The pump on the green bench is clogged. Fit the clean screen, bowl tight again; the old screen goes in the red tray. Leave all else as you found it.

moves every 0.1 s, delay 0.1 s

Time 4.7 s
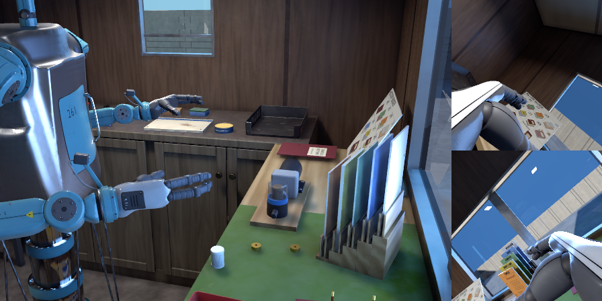C519 R478579448556504583583488445096t515488623i521606624m504606625e362578405 L470580601582502442443518420096t515512623i521394624m504394625e346591603

hold
B503502495
B512508481
B523516464
B533522450
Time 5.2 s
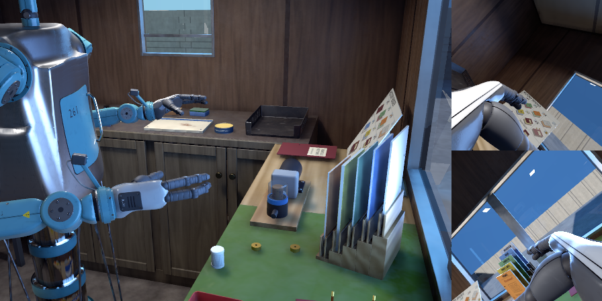C519 R478579446559504581580488442096t515488623i521606624m504606625e361578407 L476579599579502439440519422096t515512623i521394624m504394625e351591605

B540525441
B542526437
B539525440
B533521449
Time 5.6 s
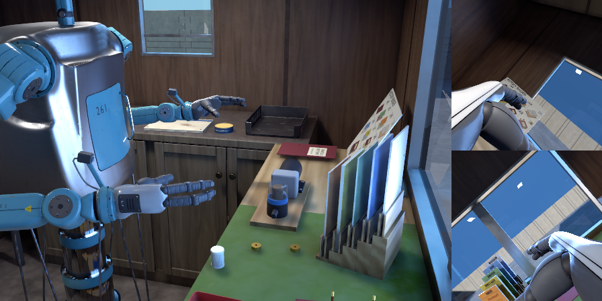C519 R482579439574505567567488427096t515488623i521606624m504606625e359578426 L511580589565502424425518436096t515512623i521394624m504394625e392591621

B524516463
B512508480
hold
hold
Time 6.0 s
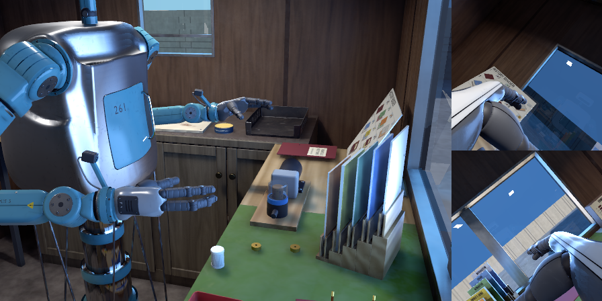C519 R483579436579505561561488422096t515488623i521606624m504606625e359578432 L523580583559502420421518442096t515512623i521394624m504394625e406591624

hold
hold
hold
hold
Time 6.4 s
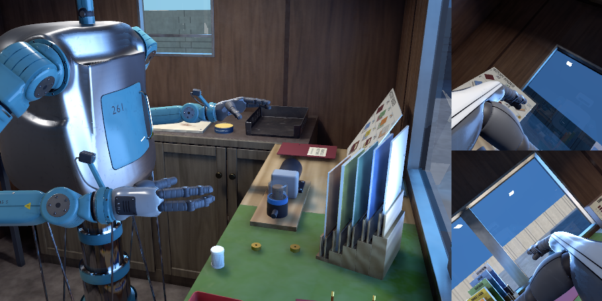C519 R482579436579504561561488422096t515488623i521606624m504606625e358578431 L522580584560502420421518442096t515512623i521394624m504394625e405591624

hold
R503500502493496499500t500505501i500495501m500494500 L503500493507504501500t500495501i500505501m500506500
R506500505487492497500t500511501i500489501m500489500 L506501486514508501500t500489501i500511501m500511500
R508500505485490496500t500511501i500488501m500488500 L508500482517509501500t500489501i500512501m500512500
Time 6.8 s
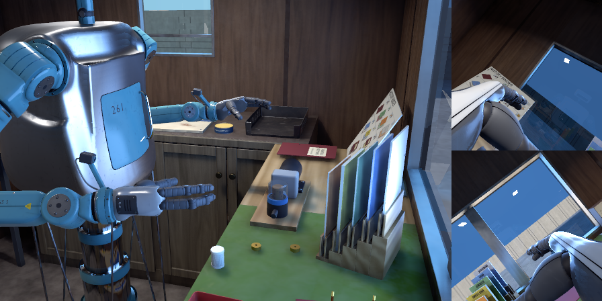C519 R483579437576509565565480427092t515493624i521599626m504601625e360577428 L523580580555510417418523448091t515507624i521401626m504400625e409590628

R508499505484491497500t500513500i500488500m500488500 L507500482517509501500t500497501i500501500m500501500
R507499505484491497500t500512500i500489500m500488500 L507500481517510501500t500487501i500507501m500503500
R507499506484490497500t500512500i500489500m500488500 L507501482517510502500t500497500i500504500m500505500
R508500506484490497500t500504500i500499500m500499500 L507501482517509502500t500500499i500503499m500505500
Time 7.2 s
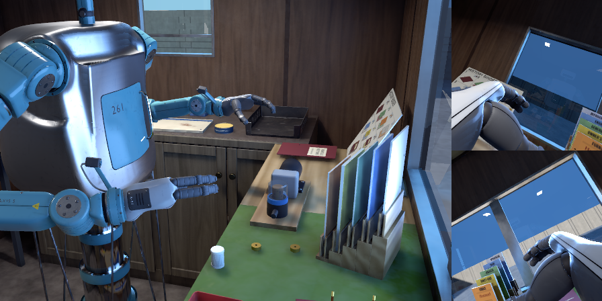C519 R486580440567522571573461444061t515509624i521584626m504585625e366571419 L526581572543532416411533468072t515495625i521409626m504406625e420588636

R508499506484490496500t500512499i500494499m500497499 L507500481517509501500t500504499i500497499m500501500
R507499506484491496500t500503500i500496500m500496500 L507500481517510501500t500490500i500506500m500504500
R507499506484491497500t500502500m500495500 L507500481517510502500t500499500i500501500m500501500
R508499507484490497500t500503500i500497500m500499500 L507500481517510502500t500496500i500504500m500503500
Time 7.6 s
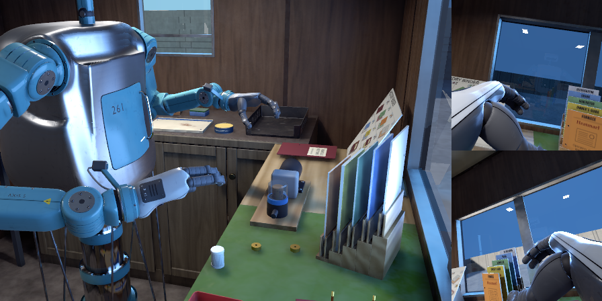C519 R489580442558536573577447465050t515515624i521580625m504581625e373566412 L528583564531553421408537489067t515493625i521412626m504410625e435585642

R508499506484490497500t501513498i500492499m500497499 L507500480517510501500t500504500i500497500m500499500
R507499506485491497500t500499500i500501500m500499500 L507501480517510501500i500498500
R507499506485491497500i500503500 L507501480517509501500
R507499507484490497500 L507501481517509501500
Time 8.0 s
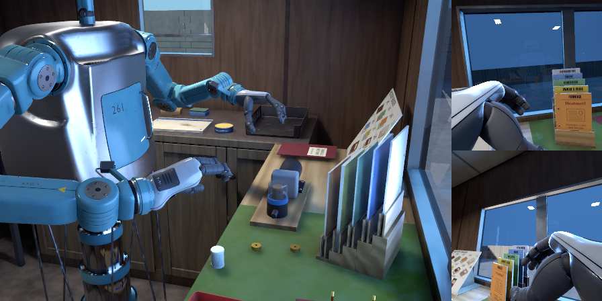C519 R492580445550549571578439487043t515520624i521577625m504579625e379561407 L530584557521570432407536509071t515496625i521410626m504410625e448581644

R507499507484490496500 L507500481517509502500
R507499507484491496500 L507500480517510502500
R507499507484491497500 L507501480517510501500
R507499507484491497500 L506501479517510501500
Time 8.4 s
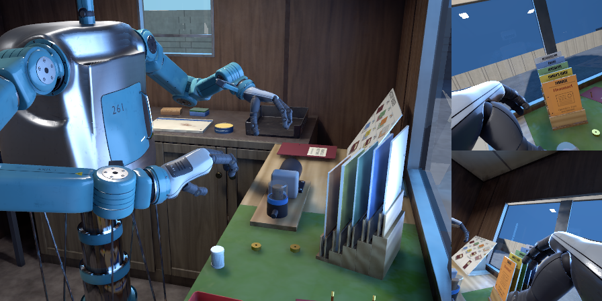C519 R495580447543563564575435513050t515515624i521579625m504580625e386556404 L532585549511586450409530530072t515497625i521409625m504409625e467575641

R507499507485491497500 L506501479516510501500
R507500507485490497500 L506501479516510502500
R507500507484490497500 L507501479517509502500
R507499508484490496500 L507501478517509501500
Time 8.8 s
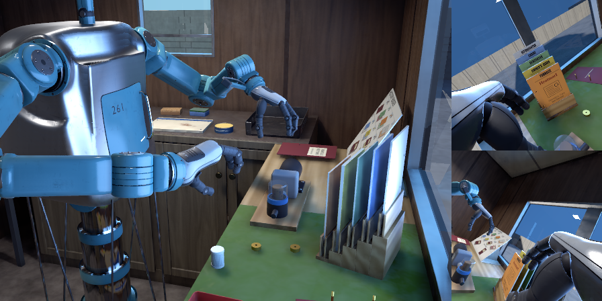C519 R497581450538575554569438538050t515515624i521579625m504580625e394553402 L535586541504596471415518549072t515497625i521409625m504409625e482573630

R506499508484491496500 L506502479517509501500
R506499508484491497500 L505502480516509501500
R506499508485490497500 L505502482514510501500
R507500508485490496500 L504501489509518500500
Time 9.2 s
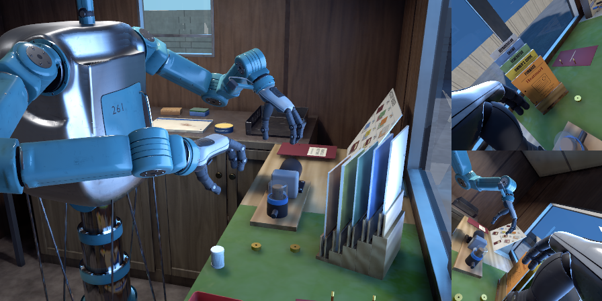C519 R500581453535585540559447561050t515515624i521579625m504580625e401552401 L537587533500600495422503563072t515497625i521409625m504409625e494570615

R507500508484491496500 L501500496503527500500
R506500509484491497500 L500500501500533500500
R506500509484491497500 L500499501499535500500
R507500507484491497500 L501500500499536500500
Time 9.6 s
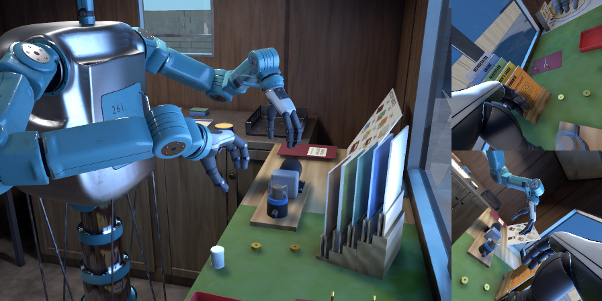C519 R503581456534591522545463581050t515515624i521579625m504580625e411552402 L537587532500600501460499591072t515497625i521409625m504409625e498565612

R506500507484490496500 L501500499499536500500
R506500508485490496500 L500500500500536500500
R506500508486491497500 L500500500500536499500
R504500505491495498500 L500500500500536500500
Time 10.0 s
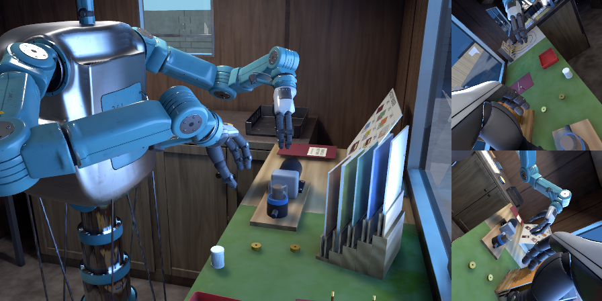C519 R506582459537593506532481593050t515515624i521579625m504580625e419551404 L538587532500600500511500599072t515497625i521409625m504409625e501562607

R501500501496498499500 L500500500500537500500
L500500499500540500500
L500500500501544499500
L500500500501548499500e513472457
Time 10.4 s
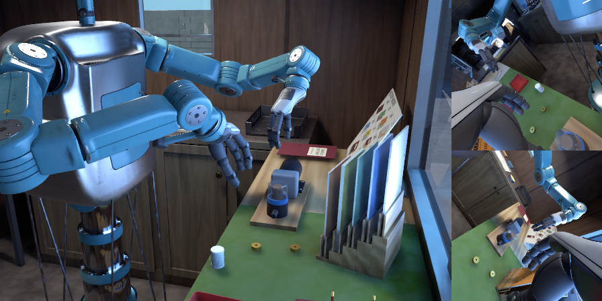C519 R506582459537593503530485594050t515515624i521579625m504580625e420550404 L537587532500600500565500576072t515497625i521409625m504409625e506556594

L499500500501551500500e510463456
L500499500500545500500e507463459
R500500500 L501499500500537499500e503469464
L500500500500533499500e500474467
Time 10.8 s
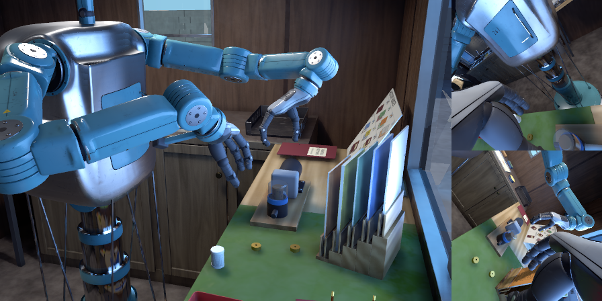C519 R507582459537593504530484594050t515515624i521579625m504580625e420551404 L537587532499600499598501521072t515497625i521409625m504409625e509542577

L500501500501532499500e497473467
L501500500501532500500e492474466
L501499500500532499500e493479470
L501499501500532499500
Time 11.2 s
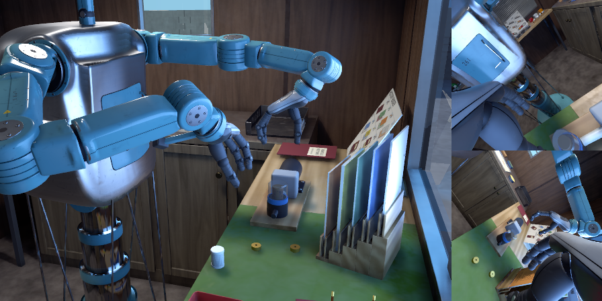C519 R507582459537593504530484594050t515515624i521579625m504580625e420551404 L537587532500600500598500479072t515497625i521409625m504409625e507533566

L500500501500533500500e494489483
L500501501501527500500
L501500500501514500500
L500501500
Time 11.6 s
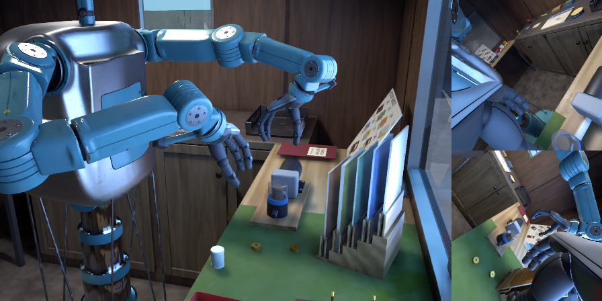C519 R507582459537593504530484594050t515515624i521579625m504580625e420550404 L537587532500600500581500442072t515497625i521409625m504409625e504528559

hold
hold
R500502500e501506501 L500502500
R500508500e501514501 L500509500e503508503
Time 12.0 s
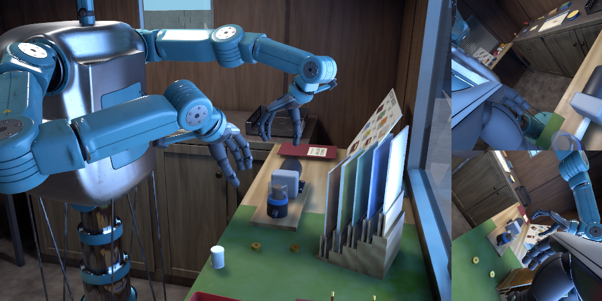C519 R507582459537593504530484594050t515515624i521579625m504580625e420550404 L537587532500600500581500441072t515497625i521409625m504409625e504528559

R500517500500500501500e502523501 L501517500e505516505
R501524500e502528501 L501524500e507523507
R501528500e501530501 L501528500e507526507
R500525500e500527500 L500525500e507524506
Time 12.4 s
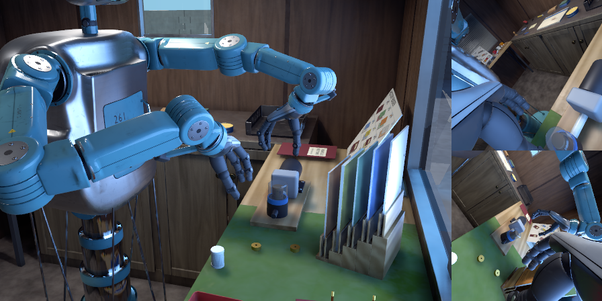C519 R507591459537593504530485594050t515515624i521579625m504580625e421562405 L538597532500600500581500441072t515497625i521409625m504409625e507537561

R499520500e500524499 L500520500e507520507
R500519500e501524499 L500518500e507519507
R500519500e501524499 L500518500e507520508
R500514501e502522498 L500514500e508516509
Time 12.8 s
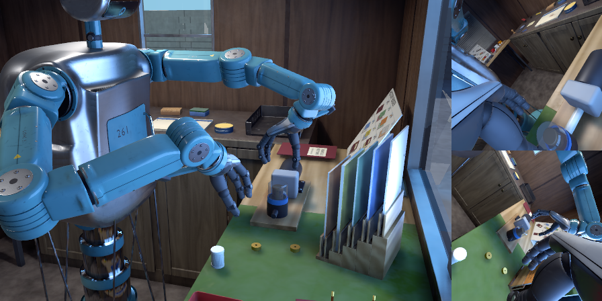C519 R507599459537593504530485594050t515515624i521579625m504580625e421570405 L538605532500600500581500441072t515497625i521409625m504409625e509544563

Re502515499 L499506500e506508507
hold
hold
R499500500
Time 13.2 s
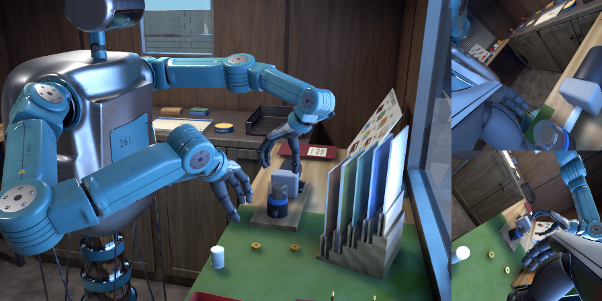C519 R507601459537593504530485594050t515515624i521579625m504580625e422577404 L538607532500600500581500441072t515497625i521409625m504409625e511548566

hold
L501503500500499500500
L500511502500494500500
L500521503500490500500
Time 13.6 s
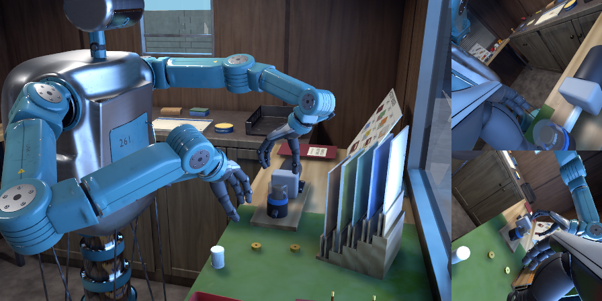C519 R506601459537593504530485594050t515515624i521579625m504580625e422576404 L538608532500600500582500442072t515497625i521409625m504409625e511548566

L501530504500491500500
L501533503500494500500i500502500m500503500
L500528501500497500500t500495499i500508500m500508500
L500520500t500491499i500512500m500512500
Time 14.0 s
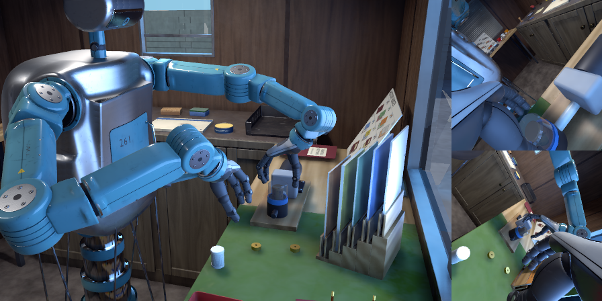C519 R506601459537593504530485594050t515515624i521579625m504580625e422576404 L538620533500600500588500452071t515497625i521411625m504411625e511555566

L500510500t500490500i500512500m500512500
Lt500489500i500512500m500505500
Lt500489500i500501500m500498500
Lt500502500i500501500m500501500
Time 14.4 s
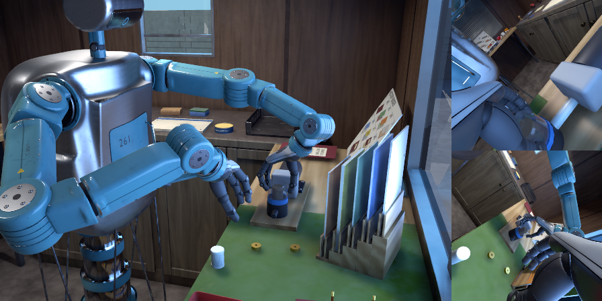C519 R506601459537593504530485594050t515515624i521579625m504580625e422576404 L537624533500600500588501452049t515485625i521423626m504419626e511559565

L501501498499498500500t500493499i500508499m500506499
L498500497499493500500t501483497i499517497m500511498
L496500496500485500500t502474494i499521495m500512497
L497500495500471500500i499519496e503499515
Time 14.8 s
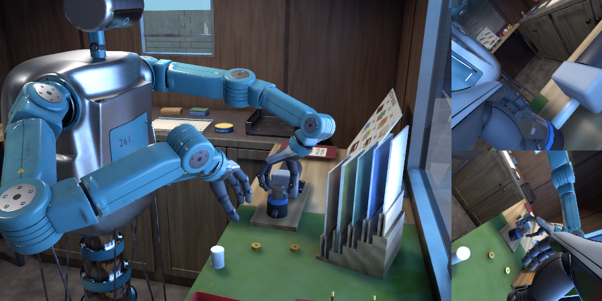C519 R506601459537593503530485594050t515515624i521579625m504580625e422576404 L537624534500600501592500462046t515483624i522424625m505420625e511559567

L498500495499458500500t503472493i498520496m500513498e506498529
L499500495499450499500e507499543
L500500495499445500500i498520495e504499554
L501500495498443500500e501497559
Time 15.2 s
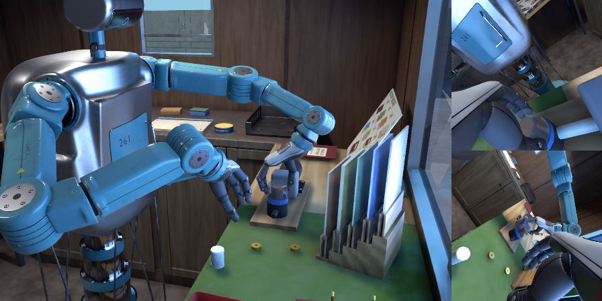C519 R506601459537593504530485594050t515515624i521579625m504580625e422576404 L536624533500600501598500518045t519482624i522424626m505420625e514558578

R501501499 L502500496498443499500e497495560
L503500497499447499500t496473493i498521495e493493554
L504500498499451500500
L505500498499455500500
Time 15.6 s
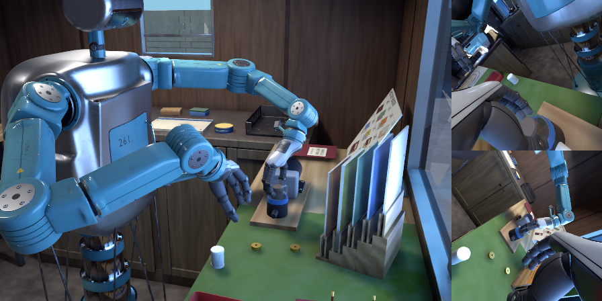C519 R506601459537593504530484594050t515515624i521579625m504580625e422576404 L535624532499600501550499587045t520483624i522424625m505421625e512555606

L505500499499459499500e492484527
L506500500499461498500t495472492e493477520
L506501500499463499500e495471510
L506500501499468499500t494472492e497470502
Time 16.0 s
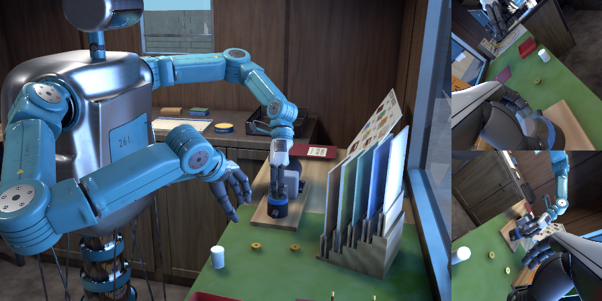C519 R506601459537593504530484594050t515515624i521579625m504580625e422577404 L535624532500600501502499600045t520483624i522424625m505421626e510550614

L506500502500473499500e499470494
L505500502500476500500e499479495
Re500499500 L504501503500476500500e499495501
L503501503500474500500e498513510
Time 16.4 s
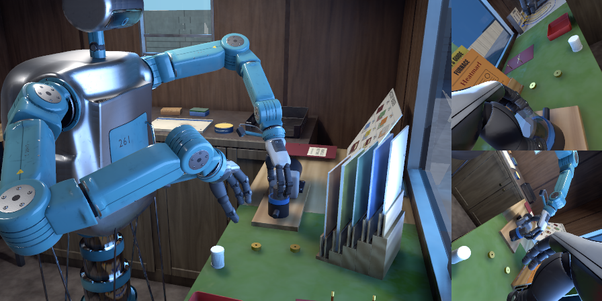C519 R506601459537593504530484594050t515515624i521579625m504580625e422576404 L535623531499600500461500592045t516483624i522424625m505421626e509539613

L504501504501471500500
L504501504501461500500e501528503
L504501505501450499500
L504500506500443499500
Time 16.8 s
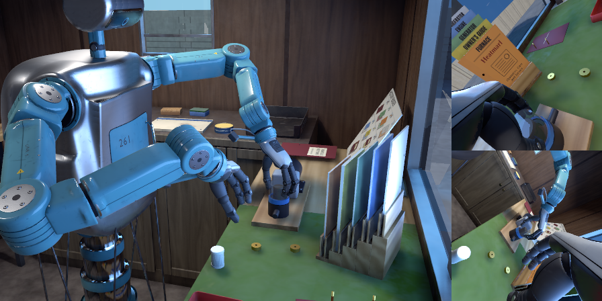C519 R506601459537593504530484594050t515515624i521579625m504580625e422576404 L536623530499600500425499566045t515482624i522424625m505420626e509546615

L503500506501442500500e512512464
L502500506501442500500e512508457
L501500506501443500500e509506453
L500500506501443500500e506507453
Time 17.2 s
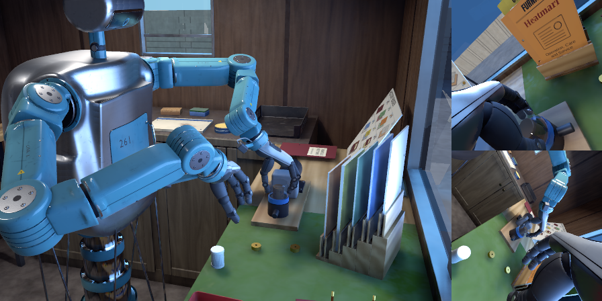C519 R507602459536593504530485594050t515515624i521579625m504580625e422576404 L537623530500600498402499480045t515483624i522425625m505420626e514553597

L499500506502443500500e502511456
L498500505502443501500e500505458
L497500505501443501500t499473494i499519496m500513497e498493459
L497500504501444501500e496495465
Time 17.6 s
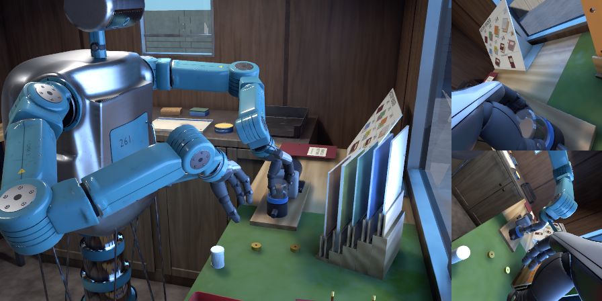C519 R507602459536593504530485594050t515515624i521579625m504580625e422576404 L537623531500600499440500420045t515483624i522425625m505421626e514556583

L496500503501446501500t499478496i499515497m500510498e495499470
L495500501500457501500t500491499i499505499m500504499e496497477
L494500499500471501500t500499500i499499500m500499500e497489480
L494501498500479501500t499500500i499498500m500498500e494473475
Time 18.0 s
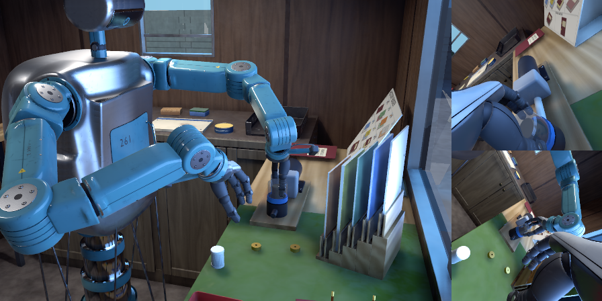C519 R507602459536593504530485594050t515515624i521579625m504580625e422576404 L537623533500600500504500400047t517485624i523425626m505421626e512554570

L496500498500484500500t498501500i499499500m499498500e491467474
L499498499500491500500t498502500i499499500m500498500e493479485
Lt499505500i499497500m500495500
Lt499508500i499492500m500492500
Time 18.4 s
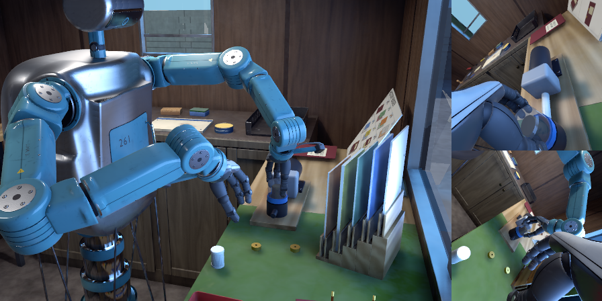C519 R506601459537593504530485594050t515515624i521579625m504580625e422576404 L536623532500600500522500403053t516487624i523419626m505418626e509544561

L500500500500500500500i498492500m499494500
Lt500503500i499496500m499499500
L500500500500506500500
L500500500500516500500i500501500e502498507
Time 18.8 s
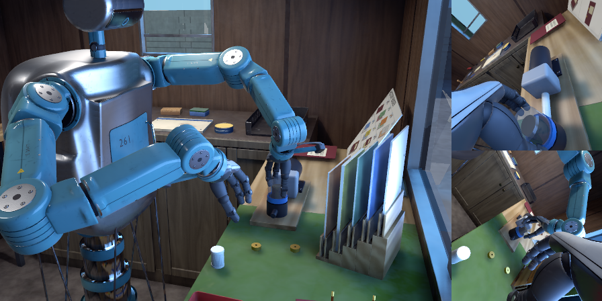C519 R506601459537593504530485594050t515515624i521579625m504580625e422576404 L536623532500600500522500402066t515493624i521412626m504412626e509543561

L500500501500529500500e504496515
L500501501500541500500e506497522
L500500500500550500500e507499530
L500499499500553500500e507500534
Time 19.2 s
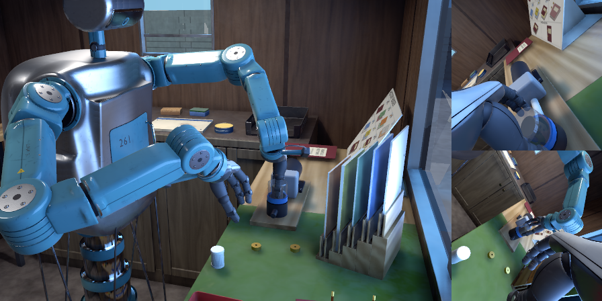C519 R506601459537593504530484594050t515515624i521579625m504580625e422576404 L536623532499600500464500407065t515493624i521413626m504413626e512542570

L500499499500554500500
L501500500500554500500
L501500500499554500500e499482535
L499501500499554500500e498490541
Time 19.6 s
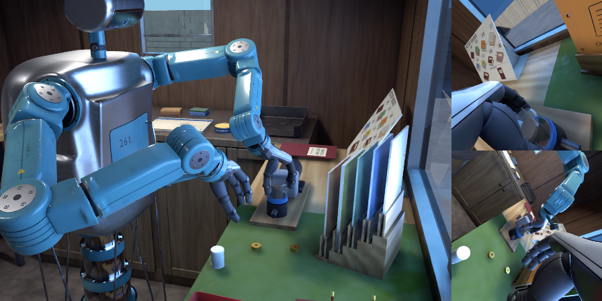C519 R507601459537593504530484594050t515515624i521579625m504580625e422576404 L537623532500600500412500452065t515493624i521413626m504413626e513540581

L499500500500554500500e497502550
L500501501500553500500e494510556
L501500501500553500500e491513553
L500500501500554500500
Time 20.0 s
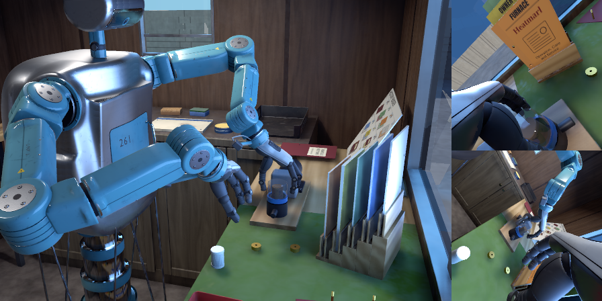C519 R507601459537593504530484594050t515515624i521579625m504580625e422576404 L536623532500600501404500529065t515493624i521413626m504413626e512539601

L500501501500550501500e490501531
L502499500499543501500
L501500501499536501500
Re499501500 L502500500499528500500e500479488
